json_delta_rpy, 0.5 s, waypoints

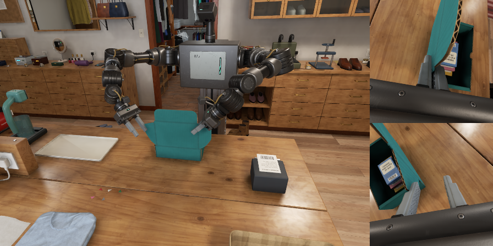R 692 -198 148, 24 67 -71, 94 -34 0, 43. L 660 43 162, 4 -70 -71, -100 -8 3, 2. Base. Camera 1479 243 638, -85 -25 -46, -27 96 -3

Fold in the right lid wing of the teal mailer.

{"right": {"position": {"x": -19.4, "y": 25.1, "z": 0.3}, "rotation": {"roll": -0.2, "pitch": -0.2, "yaw": 16.1}, "grip": 0.40}, "left": {"position": {"x": 0.5, "y": -0.9, "z": -0.2}, "rotation": {"roll": -0.2, "pitch": -0.1, "yaw": 0.5}, "grip": 0.00}}
